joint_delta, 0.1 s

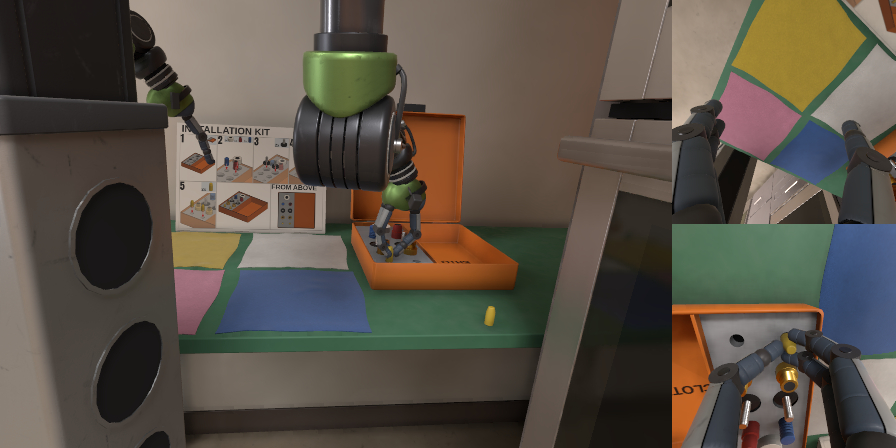R joints 2 -1 96 -30 -84 -115, 464 -278 76, -9 11 -99, -37 92 14, 0, tips 0 -9 144, 12 13 147, -12 3 144. L joints 4 -6 127 29 -92 139, 442 194 233, 0 0 -100, 70 -71 0, 126, tips 0 75 145, 12 -74 147, -12 -74 147. Torso joints 766. Base. Camera -312 -287 343, 95 16 -27, 18 -98 5

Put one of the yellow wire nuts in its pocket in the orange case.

R500500494500505503500t500503499i500492497m500500500 B500500500
